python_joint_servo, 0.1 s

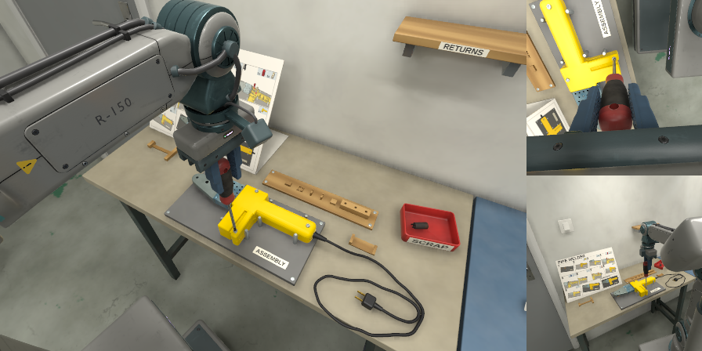R joints 17 -11 24 98 4 92 -84, 375 68 219, 0 0 -100, -100 0 0, 31. Torso joints 253. Camera 192 -193 567, 49 46 -74, 67 -74 -3
arm.servo_j([0.295, -0.186, 0.414, 1.702, 0.074, 1.611, -1.460])
arm.gripper.move(0.031)
torso.move(0.253)

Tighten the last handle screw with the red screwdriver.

arm.servo_j([0.354, -0.195, 0.463, 1.710, 0.085, 1.613, -0.922])
arm.gripper.move(0.022)
